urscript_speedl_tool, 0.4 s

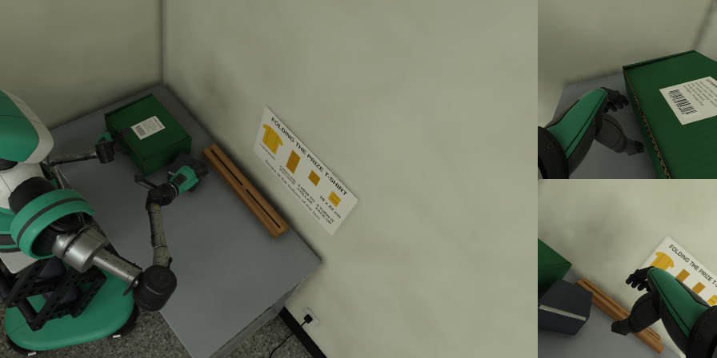R -20 1337 858, 35 81 47, 49 -59 64, 80, tips 15 -1 124, 22 94 125, 4 95 125, -13 95 121, -28 96 107. L -326 1469 1054, 35 87 35, 70 1 -71, 80, tips 15 1 125, 21 -94 125, 4 -94 125, -13 -95 121, -28 -96 107. Base. Camera 1534, 16 82 54, 98 -19 0

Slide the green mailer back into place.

speedl(in_tool([0.000, 0.000, 0.000, 0.00, 0.00, 0.00]), a=5) # right
rq_move(42) # right
set_thumb([0.000, 0.000, 0.000]) # right
set_index([0.000, 0.000, 0.000]) # right
set_middle([0.000, 0.000, 0.000]) # right
set_ring([0.000, 0.000, 0.000]) # right
set_little([0.000, 0.000, 0.000]) # right
speedl(in_tool([0.020, -0.001, 0.011, 0.00, 0.00, 0.00]), a=5) # left
rq_move(42) # left
set_thumb([0.000, 0.000, 0.000]) # left
set_index([0.000, 0.000, 0.000]) # left
set_middle([0.000, 0.000, 0.000]) # left
set_ring([0.000, 0.000, 0.000]) # left
set_little([0.000, 0.000, 0.000]) # left
set_base([0.000, 0.000, 0.000])
